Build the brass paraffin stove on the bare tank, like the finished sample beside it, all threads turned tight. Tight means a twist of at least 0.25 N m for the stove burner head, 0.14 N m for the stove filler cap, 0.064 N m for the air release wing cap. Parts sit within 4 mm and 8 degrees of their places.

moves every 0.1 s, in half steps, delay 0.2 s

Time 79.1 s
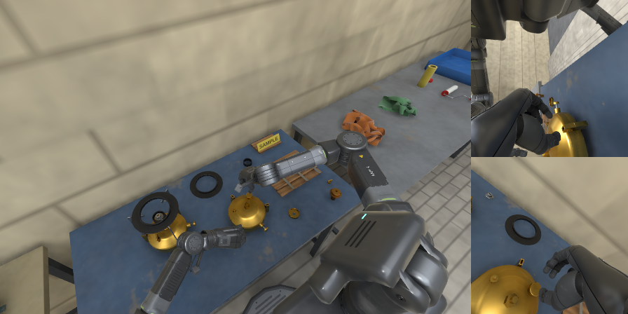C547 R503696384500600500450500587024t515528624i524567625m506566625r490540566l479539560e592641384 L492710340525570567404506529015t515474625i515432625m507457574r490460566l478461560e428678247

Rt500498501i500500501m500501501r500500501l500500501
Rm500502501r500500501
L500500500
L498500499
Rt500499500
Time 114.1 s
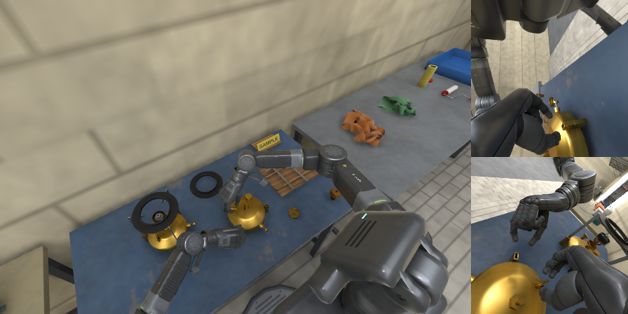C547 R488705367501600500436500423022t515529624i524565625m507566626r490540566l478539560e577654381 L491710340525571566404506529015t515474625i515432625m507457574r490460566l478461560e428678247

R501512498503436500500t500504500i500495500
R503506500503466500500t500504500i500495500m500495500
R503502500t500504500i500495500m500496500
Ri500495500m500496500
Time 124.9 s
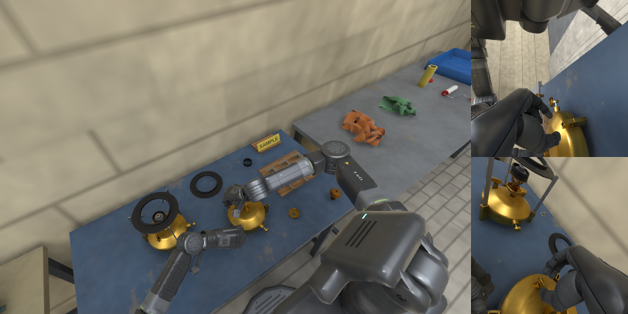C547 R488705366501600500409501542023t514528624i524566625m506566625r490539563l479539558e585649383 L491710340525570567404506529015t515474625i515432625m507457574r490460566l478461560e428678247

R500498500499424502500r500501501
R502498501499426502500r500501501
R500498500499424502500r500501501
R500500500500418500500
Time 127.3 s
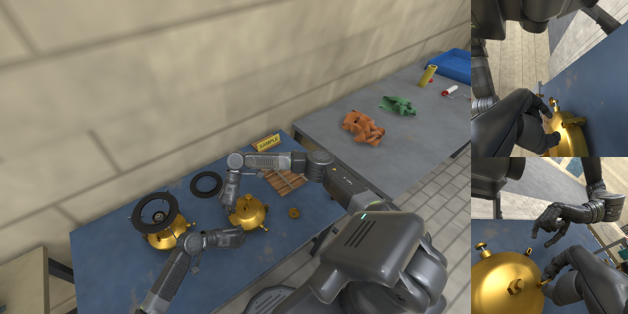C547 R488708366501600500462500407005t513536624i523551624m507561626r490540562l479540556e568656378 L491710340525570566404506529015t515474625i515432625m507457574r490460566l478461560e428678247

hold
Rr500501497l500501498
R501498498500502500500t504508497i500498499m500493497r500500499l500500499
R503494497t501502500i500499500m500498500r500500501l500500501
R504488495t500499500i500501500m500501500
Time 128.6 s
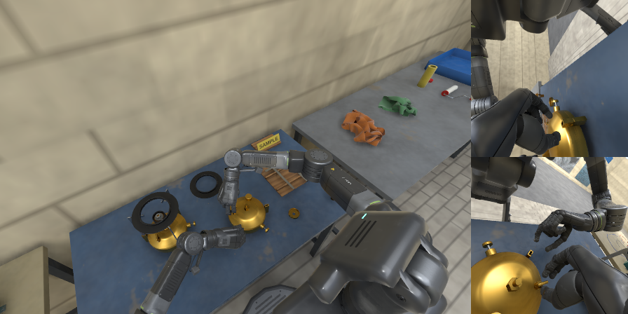C547 R488705366500600500482500402018t513530624i523561625m506566626r491540561l478540556e563654377 L491710340525571566404506529015t515474625i515432625m507457574r490460566l478461560e428678247

R501514498500436500500i500495500m501495500
R503512500501450498500m500495500l500500501
R503508500501472498500t500504500i500495500m500495500
Rt500503500i500495500m500495500
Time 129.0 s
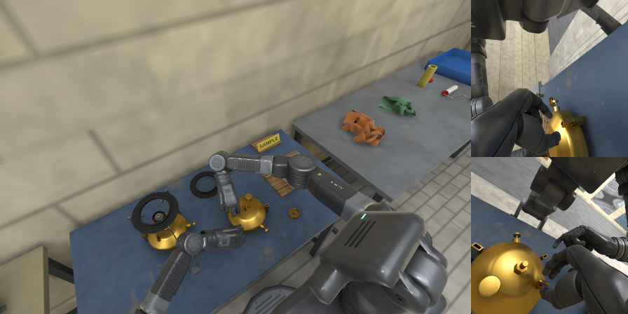C547 R488707366500600499533500406015t515532624i524562625m507563625r490540566l479539559e549653369 L491710340525570566404506529015t515474625i515432625m507457574r490460566l478461560e428678247

Rt500503500i500495500m500495500
R502500501500502500500t500504500i500495500m500494500
R502500501500510500500t500499500i500495500m500494500e506494505
R501500498502518501500t500501499i499499499m500499499
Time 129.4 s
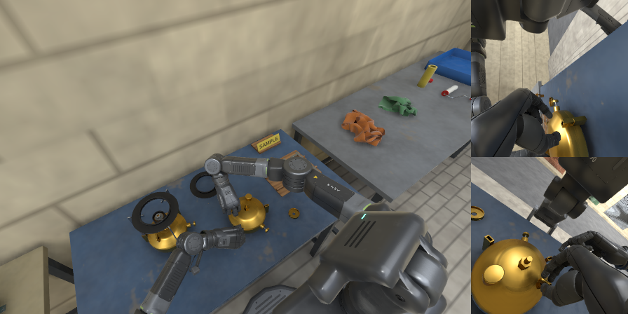C547 R488708366501600500545500410006t515536624i524556625m507557626r491540566l479539560e546653367 L491710340525570567404506529015t515474625i515432625m507457574r490460566l478461560e428678247

R503500500502526501500t501508497i498496498m499496497r499500499l500500499
R502500501499532502500t502516495i498495497m499494496r500500497l500500497
R500498500499534502500t503519493i499493497m499491495l501500497
R501498498500536500500r500500497
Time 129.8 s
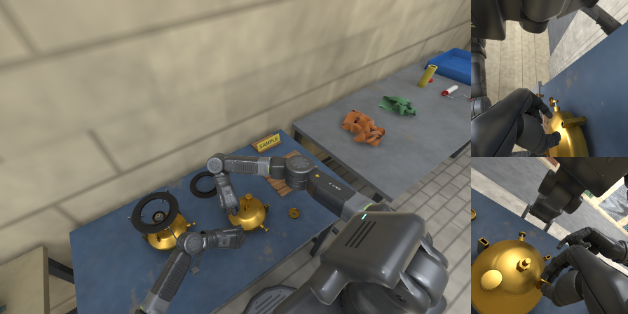C547 R488708366500600500531500405003t514536624i523553625m506555625r490540566l479539559e550653370 L491710340525570567404506529015t515474625i515432625m507457574r490460566l478461560e428678247

R501498498500536500500m499489495r500500497l501501498
R501498498500534500500t504517494i499495498l500500498
R501498498500528500500t505517494i499496499m499488494r500500497l500500498
R501498498500522500500i499497499r500500497l500500498
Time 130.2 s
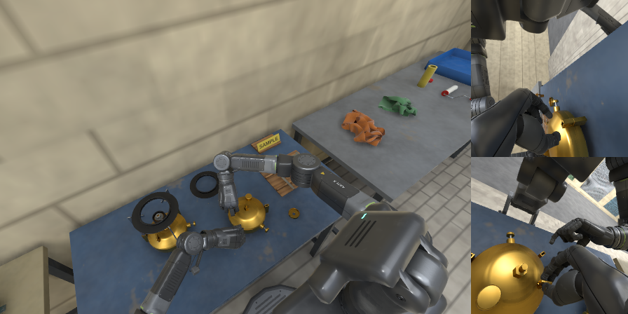C547 R488708366501600500510500400002t513538624i524551624m507557626r490540562l479539556e555654372 L491710340525570566404506529015t515474625i515432625m507457574r490460566l478461560e428678247

hold
Rt507518493i499499499m498486493r500501497l500501498
hold
hold
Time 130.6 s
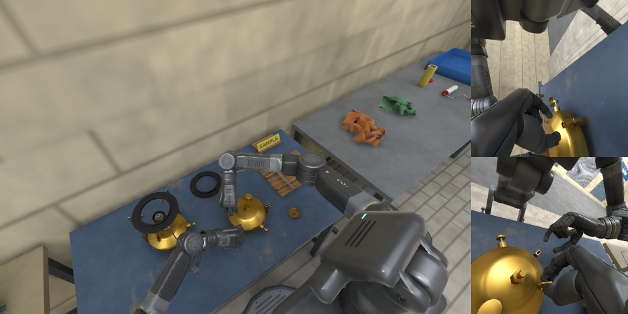C547 R488708366501600500494500400002t511537624i523550624m507557626r491540559l479540554e559655374 L491710340525570566404506529015t515474625i515432625m507457574r490460566l478461560e428678247

Rt509518494r499501499l500501499
hold
R500500500
Rt510519493i500499500r500501499l500501499e502494501
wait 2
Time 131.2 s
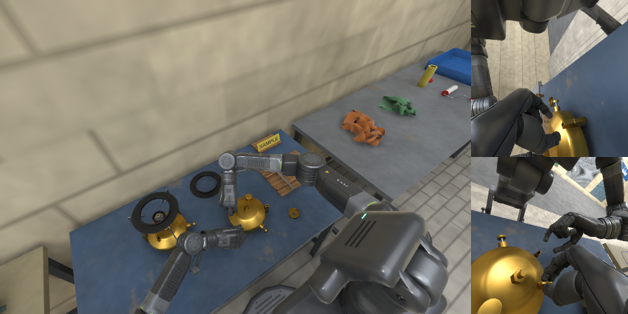C547 R488708366501600500495500400002t511537624i523550624m506557626r490542557l478541552e559655374 L491710340525570566404506529015t515474625i515432625m507457574r490460566l478461560e428678247

Rt509518494m499487494r500501500
Rt505509498m500494497
Rt500499500i500501500m501500500r500499500
Rm500501500r500499500
R501500498500502500500t500498500i500502500m499502500
Rt501498500i500503500m499502500
R501500498t501497500i500504500m500503500
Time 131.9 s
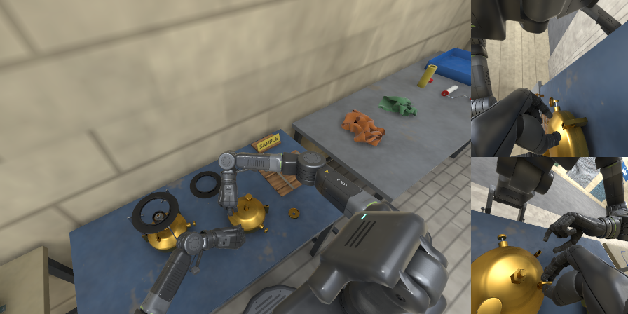C547 R488708366501600500495500400005t511535624i523551624m507559627r490542556l478542551e559655375 L491710340525570567404506529015t515474625i515432625m507457574r490460566l478461560e428678247

Rt502493500i501511501m500506499r500499502l501498502
Rt503494500i501511501r500499506l501497504
Rt503496500m500503499r500499505l500499504
Rt502499500i500504501l500499503
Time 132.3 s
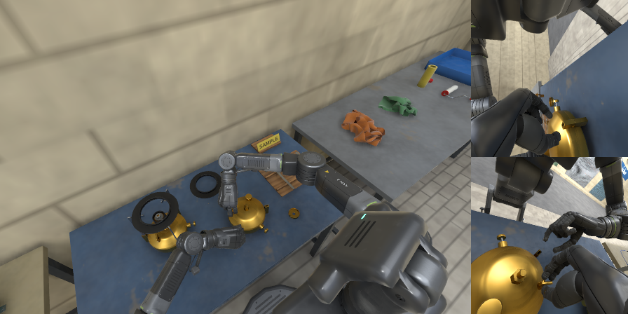C547 R488708366501600500494500400013t512532624i523556624m506563626r490542556l478542551e559655375 L491710340525570566404506529015t515474625i515432625m507457574r490460566l478461560e428678247

Rr500500502
Rr500500502l500500502
R501496498r500500502l500500502
R501492498r500500502
R502482501r500500502l501500502
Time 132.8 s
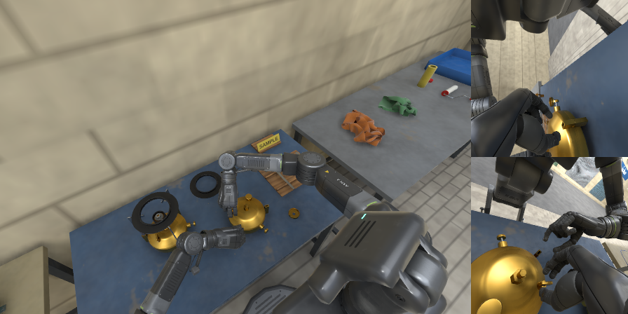C547 R488708366501600500494500400023t515528624i524565626m506566625r490541562l478539556e559655375 L491710340525570566404506529015t515474625i515432625m507457574r490460566l478461560e428678247

R502470501r500500502
R501456498
R501446498l500500501
R503448500
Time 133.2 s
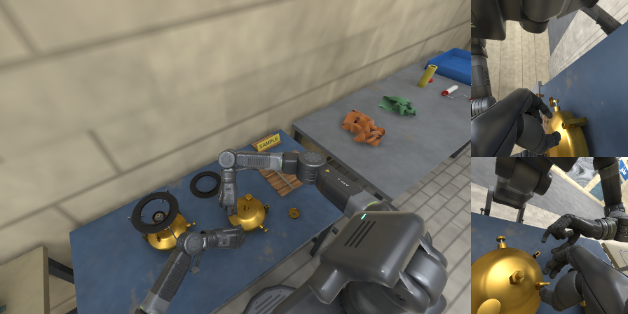C547 R488705366501600500494500400023t515528624i524565626m506566625r490541565l479539558e559653375 L491710340525570566404506529015t515474625i515432625m507457574r490460566l478461560e428678247

R501458498
R501474498
R501490498
hold
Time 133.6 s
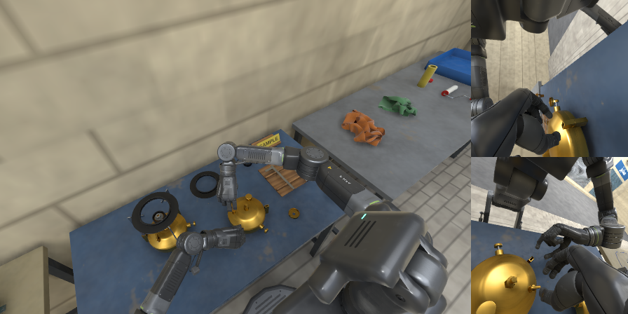C547 R488695366500600500494500400023t515528624i524565626m506566625r490541566l479539559e560649376 L491710340525570567404506529015t515474625i515432625m507457574r490460566l478461560e428678247

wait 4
Ri500501500
Rt500495501i500507501m500495497
Rt500483502i498521502m499483484
Rt500469501i495532501m499480467
Rt500467498i492532497m500485461
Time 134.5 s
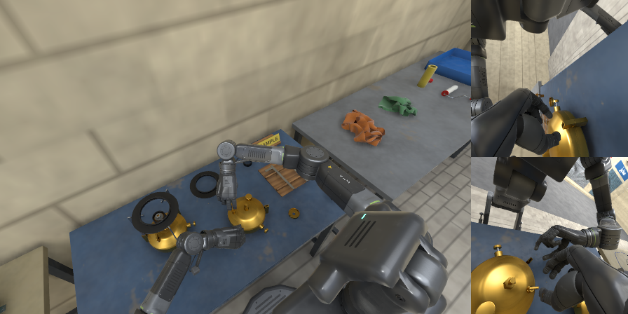C547 R488694366501600500494500400025t515525625i524569626m506563623r490541566l479539559e560648376 L491710340525570566404506529015t515474625i515432625m507457574r490460566l478461560e428678247

Rt501476497m501496469
Rm501498485
Rm501498493
Rm500499495
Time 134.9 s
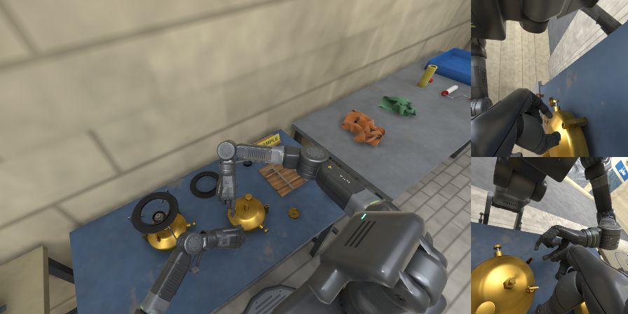C547 R488694366501600500494500400068t515491624i516604624m506544580r490541566l479539559e560648376 L491710340525570566404506529015t515474625i515432625m507457574r490460566l478461560e428678247

hold
R503498500500502500500t500507501i500497501m500501498e506492502
R514500502496510499500t499513501i499491501
R527502505491522498500t499515501i499489501
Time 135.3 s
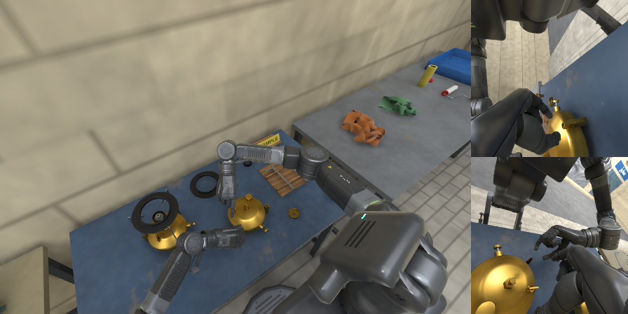C547 R488694366501600500493500400069t516490624i516605624m506543574r490541566l479539559e560648376 L491710340525570566404506529015t515474625i515432625m507457574r490460566l478461560e428678247

R547506510486536495500t500512500i500488500
R562510514480550493500t500505500i500490500
R573514516474558490500t500504500i500495500
R577516515474560490500t500505500i500497500e622526516
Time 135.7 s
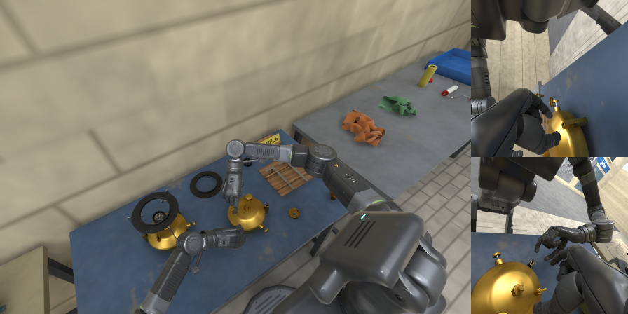C547 R494695367503600492475493404048t515505624i515591625m506544574r490541566l479539559e568650379 L491710340525570567404506529015t515474625i515432625m507457574r490460566l478461560e428678247

R580518515474562490500t500509500i500494501m500500498r500500499l500500499e625518509
R577518515474562490500t500503500i500496500m500500499r500499500l501500500
R579522516472562489500t500497500i500501500m500500501r500500501
R580524515474562488500i500503500l500500501
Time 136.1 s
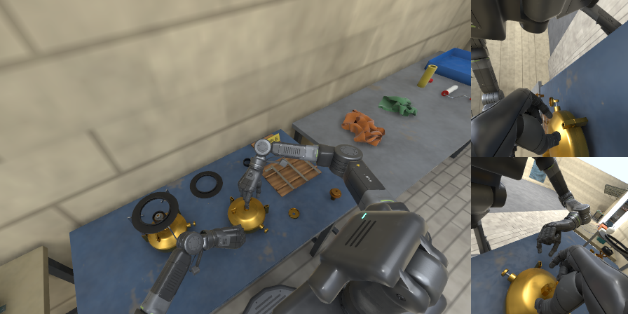C547 R510698370502596473436480426038t515512624i515584626m506544573r490541565l478539559e593655383 L491710340525570567404506529015t515474625i515432625m507457574r490460566l478461560e428678247

R579526513475562489500i500502500m500500501
R579528513474562490500
R580532515474562490500e612490454
R580536515474562490500e604482451
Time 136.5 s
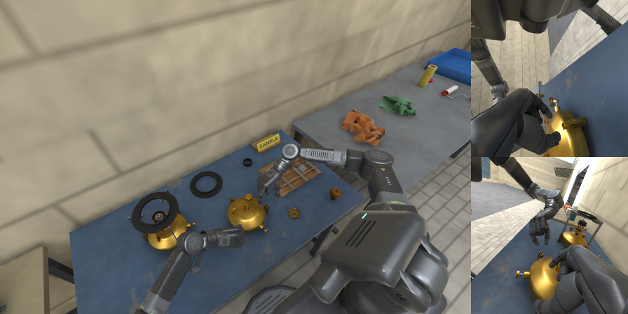C547 R526703372493590456409476466043t515507624i515586626m506544574r490541566l478539560e619658378 L492710340525570566405506529015t515474625i515432625m507457574r490460566l478461560e428678247

R580538512475562489500
R579540510474560490500
R579540510474560490500
R580542512475560489500
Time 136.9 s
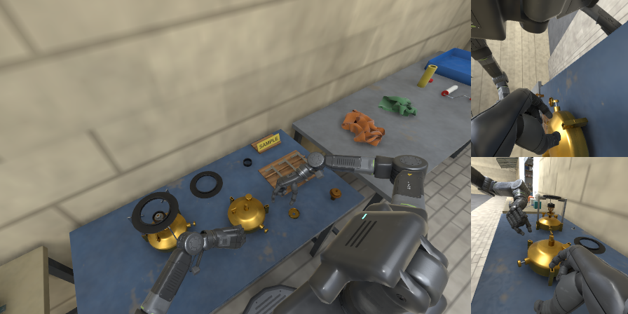C547 R542710375477581447403482514043t515507624i515586626m506544574r490541566l478539560e641656368 L492710340525571566404506529015t515474625i515432625m507457574r490460566l478461560e428678247

R574540509477556490500
R564536509480550490500
R546528506485536492500
R529516504490524496500
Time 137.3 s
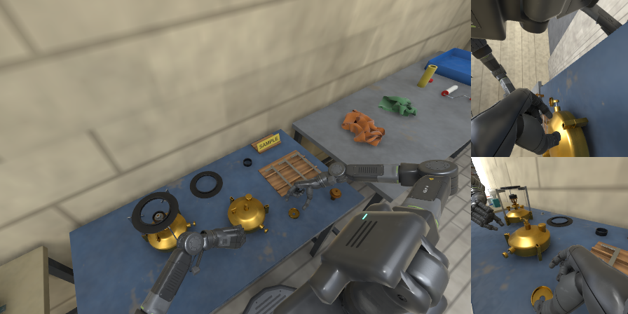C547 R557719377459574446416494555043t515507624i515586626m506544574r490541566l478539560e655650357 L492710340525570567404506529015t515474625i515432625m507457574r490460566l478461560e428678247

R513508501
hold
hold
hold
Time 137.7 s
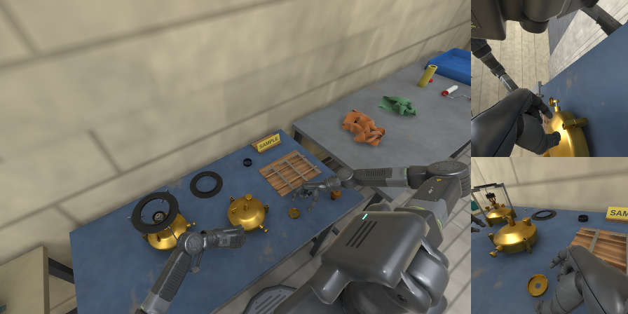C547 R563722378453572448425500567043t515507624i515586626m506544574r490541566l478539560e659647353 L492710340525570566404506529015t515474625i515432625m507457574r490460566l478461560e428678247

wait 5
R497500500
hold
hold
hold
R493506496
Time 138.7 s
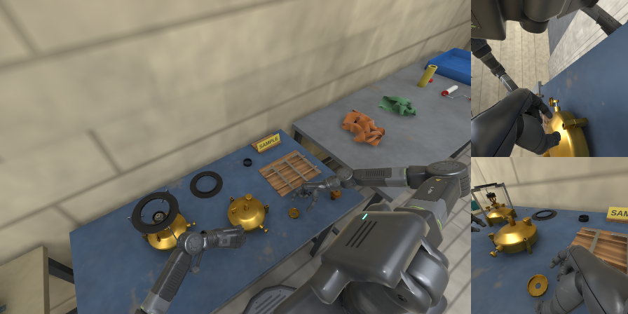C547 R562722378454572448425500566043t515507624i515586626m506544574r490541566l478539560e658647353 L492710340525570567404506529015t515474625i515432625m507457574r490460566l478461560e428678247

R485514490
R478524483
R475528480501502498500
R478530483
R483530485
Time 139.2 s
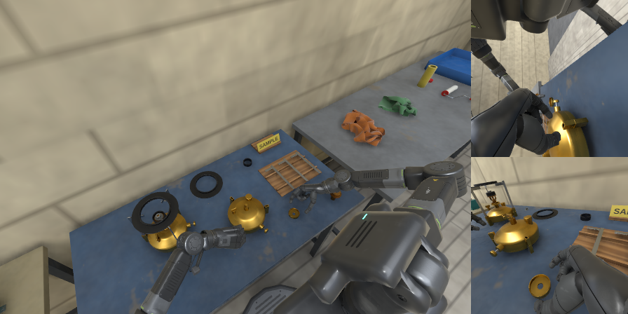C547 R560725376454572448425500566043t515507624i515586626m506544574r490541566l478539560e657649354 L492710340525570567404506529015t515474625i515432625m507457574r490460566l478461560e428678247

R491524489
R494514495
hold
hold
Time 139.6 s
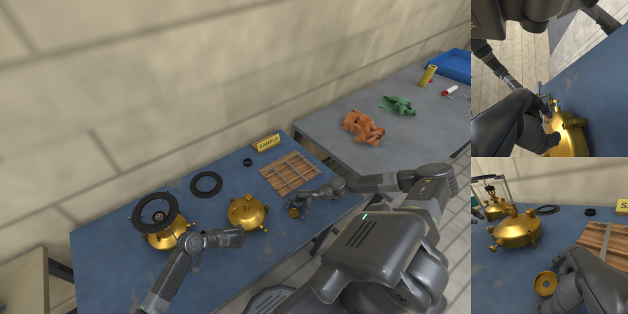C547 R556731373454572449426500567043t515507624i515586626m506544574r490541566l478539560e655653356 L492710340525570566404506529015t515474625i515432625m507457574r490460566l478461560e428678247

hold
Rt499503500i500498500
Rt499505500i500496500
hold
Rt500504500i500496500
Rt500504500i500495500
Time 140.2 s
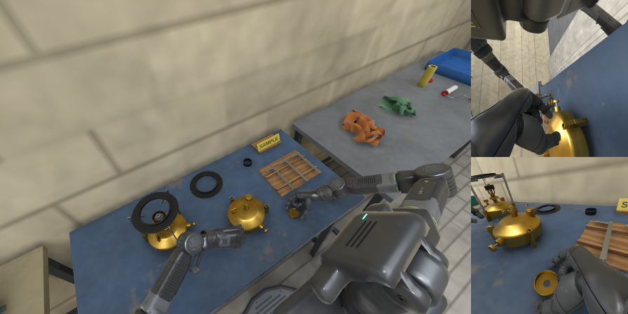C547 R556731373454572449426500567040t515509624i515584626m506544574r490541566l478539560e655653356 L492710340525570567404506529015t515474625i515432625m507457574r490460566l478461560e428678247

Ri500495500
Rt499503500i500495500
Rt499504500i500495500
Ri500494500
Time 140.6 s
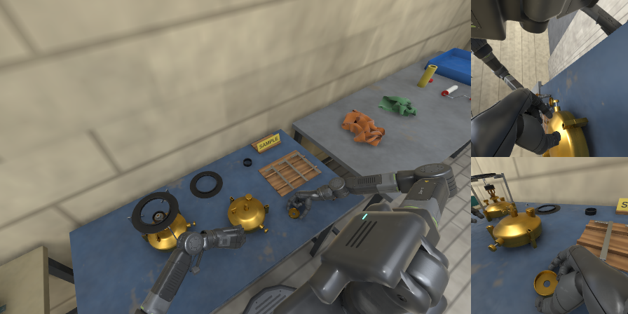C547 R556731373454572449426500567033t516513625i515578626m506544574r490541566l478539560e655653356 L492710340525570567404506529015t515474625i515432625m507457574r490460566l478461560e428678247

Rt500501500i500498500
Rt500506499i501494499m500500498r500500498l501500499
Rt500508499i501493499m500500497r500500497l501500497
Rt500509499i501492499m500500497
R498500499m500500497r500500497
Rm500500497r500500497l500500498
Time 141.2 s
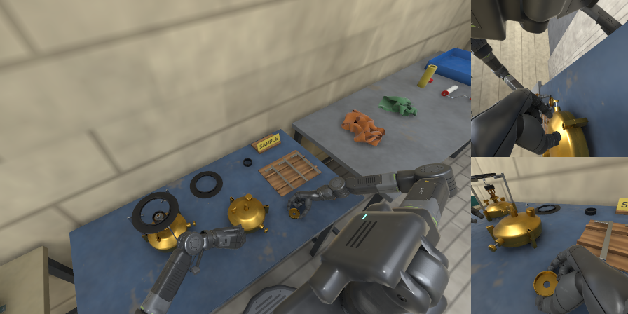C547 R556731373454572449426500567030t516514624i515575626m506544572r490541564l479540558e655653356 L492710340525570567404506529015t515474625i515432625m507457574r490460566l478461560e428678247

Rm500500497l500500498
Rm500500497r500500497l500500498
Ri500492499m500500497r500500497l500501498
R498492499
R498482499m500501498r499501498l500501498
R497462500
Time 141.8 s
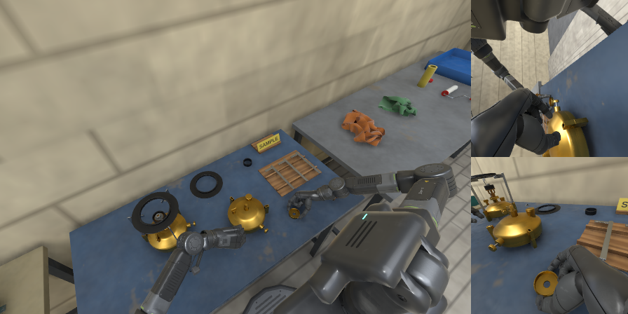C547 R556731373454572449426500567030t516515624i515575626m506544567r491540559l479540554e655653356 L492710340525570567404506529015t515474625i515432625m507457574r490460566l478461560e428678247

R492446501
R480432498m500500499r500501499
R470428498
R454426497
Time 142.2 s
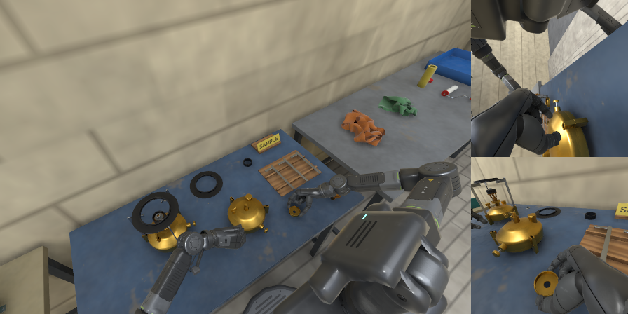C547 R555724373454572449426500567030t515515624i515575626m506545565r490541558l478541553e656650355 L492710340525570566404506529015t515474625i515432625m507457574r490460566l478461560e428678247

R443430498
R429438496497500500500
R419446495
R406452495e440508554
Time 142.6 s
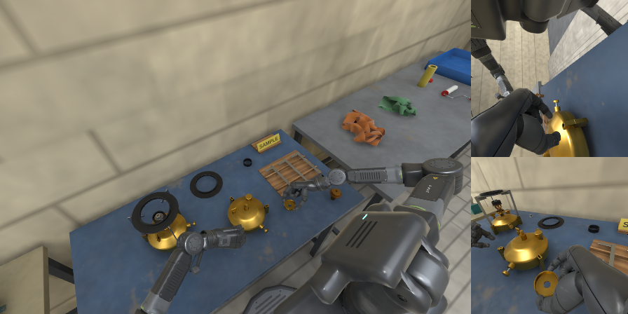C547 R545708373454572449426500567030t515515624i515575626m506544564r490542557l478541552e654648358 L492710340525570567404506529015t515474625i515432625m507457574r490460566l478461560e428678247

R399458494
R393464494
R393474494
R399492497
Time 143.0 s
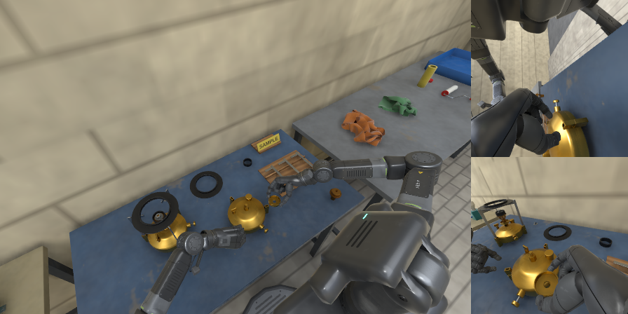C547 R528700372454572448425500567030t515515624i515575626m506544564r490542557l478541552e644649367 L492710340525570567404506529015t515474625i515432625m507457574r490460566l478461560e428677247

R409510495
R432520496
R454520497
R480512498
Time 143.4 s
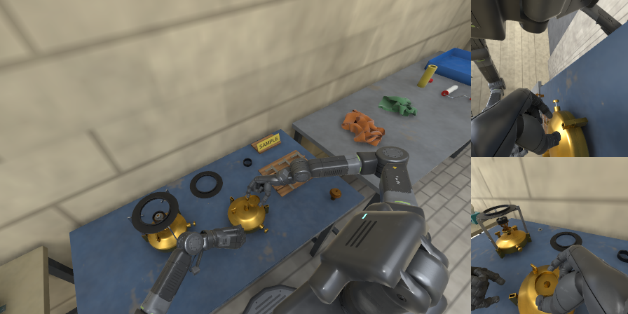C547 R505698370454572448425501567030t515515624i515575626m506544564r490542557l478541552e623655378 L491710340525571566404506529015t515474625i515432625m507457574r490460566l478461560e428678247

hold
hold
hold
R500500500
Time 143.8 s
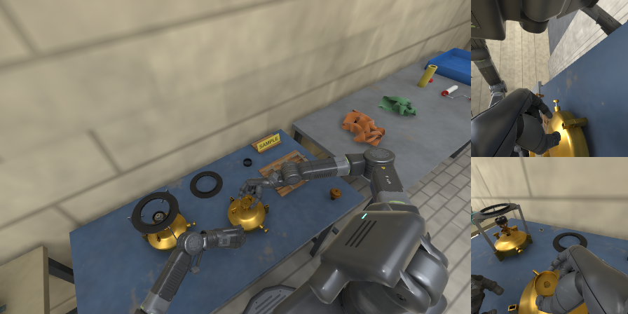C547 R501700370454572448426501567030t515515624i515575626m506544564r490542557l478541552e620656378 L492710340525570567404506529015t515474625i515432625m507457574r490460566l478461560e428678247

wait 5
R503498500
hold
hold
hold
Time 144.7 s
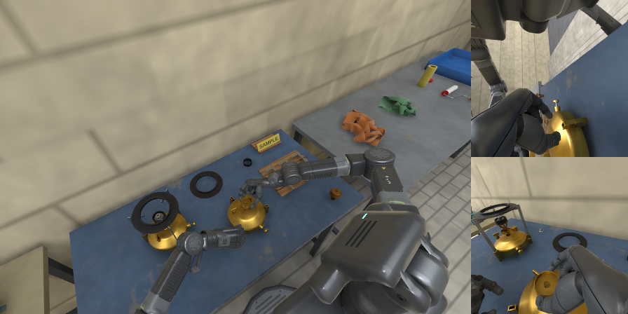C547 R501700370454572448426501567030t515515624i515575626m506544564r490542557l478541552e620656378 L491710340525570566404506529015t515474625i515432625m507457574r490460566l478461560e428678247

R500504497
R500508497
R500510497
R500512497
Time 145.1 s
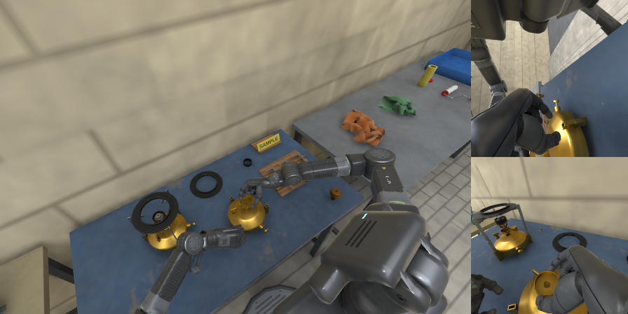C547 R501701370454572448426501567030t515515624i515575626m506544564r490542557l478541552e620656378 L492710340525570566404506529015t515474625i515432625m507457574r490460566l478461560e428678247

R501518498e497502500
R501522498
R500518500
R500512500
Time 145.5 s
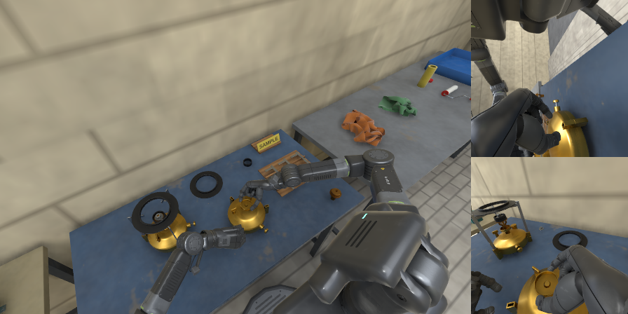C547 R501705370454572448426500567030t515515624i515575626m506544564r490542557l478541552e620658378 L492710340525570567404506529015t515474625i515432625m507457574r490460566l478461560e428677247

R500504500
R501502498
hold
hold
Rt500504500i500496500
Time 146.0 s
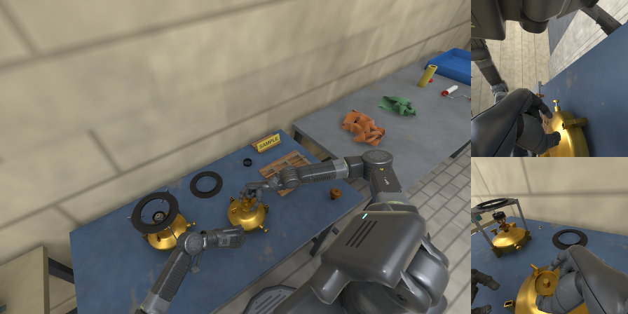C547 R501706370453572448426500567031t516514624i515576626m506544564r490542557l478541552e619658378 L492710340525570566404506529015t515474625i515432625m507457574r490460566l478461560e428678247

Rt499500500i500499500
Rt500499500i500501500
Rt500498500i500502500
Rt500498500i500502500
Rt500497500i500503500
Rt500495500i500508500m500499504r500499502l500499502
Rt500497500i500507500m500500506r500499504l501498503
Rt500499500m500500506l500499505
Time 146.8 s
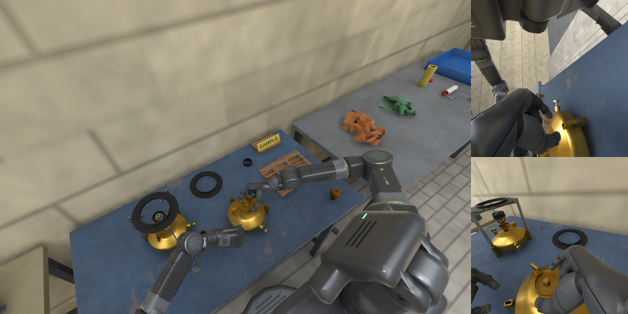C547 R501707370454572448426501567037t515510624i515580626m506544565r490542558l478541553e619659378 L492710340525570566404506529015t515474625i515432625m507457574r490460566l478461560e428678247

Rm500500506
Rr500500502l500500503
Rr500500502
R500498500m500500501r500500502l501500502
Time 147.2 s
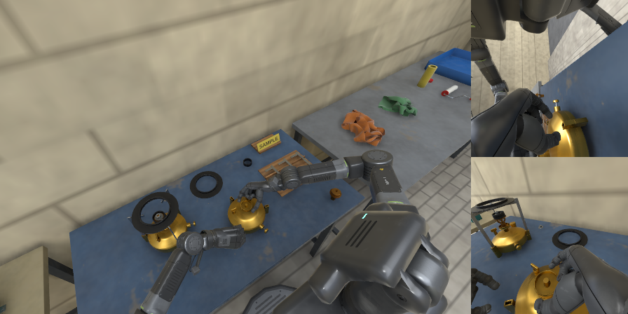C547 R501707370454572448426501567040t515509624i515585626m506544572r490541561l478539557e619659378 L492710340525570567404506529015t515474625i515432625m507457574r490460566l478461560e428678247

R500496500r500500502
R503488503r500500502
R508478507r500500502
R512466511
R515454513
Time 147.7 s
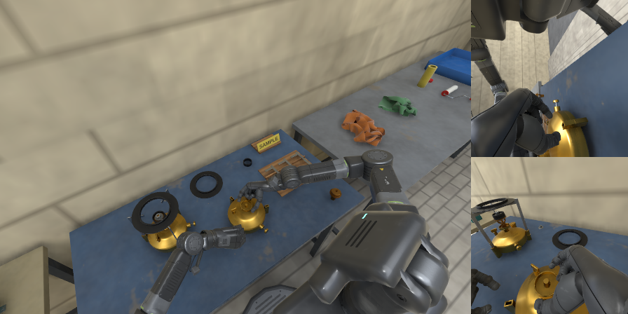C547 R502705370454572448426501567040t515509624i515585626m506544574r490541565l479539559e620657378 L491710340525570566404506529015t515474625i515432625m507457574r490460566l478461560e428678247

R514452515
R511462512
R508474507
hold
